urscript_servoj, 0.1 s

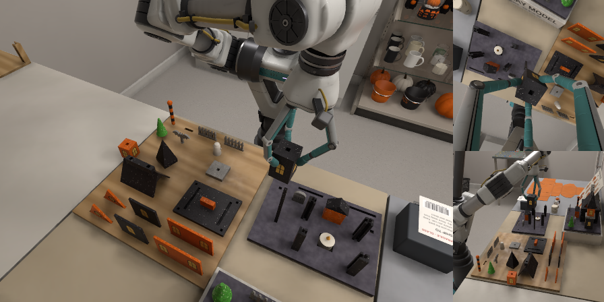R joints 142 1 -91 67 -55 105 -15, 484 150 250, -1 -3 -100, -9 -100 3, 43, tips 0 -22 198, 26 16 199, -27 15 199. Torso joints 166. Base. Camera 859 198 651, -60 -30 -74, -46 89 1
servoj([2.4772, 0.0167, -1.5887, 1.1762, -0.9638, 1.8295, -0.2576])
rq_move(193)
set_thumb([0.000, -0.022, 0.198])
set_index([0.026, 0.016, 0.199])
set_middle([-0.027, 0.015, 0.199])
set_torso([0.166])
set_base([0.000, 0.000, 0.0000])

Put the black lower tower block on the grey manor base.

servoj([2.4582, -0.0261, -1.6118, 1.1159, -0.9797, 1.8136, -0.3971])
rq_move(215)
set_thumb([0.000, -0.013, 0.195])
set_index([0.005, 0.009, 0.194])
set_middle([-0.005, 0.008, 0.193])
set_base([0.000, 0.000, 0.0001])
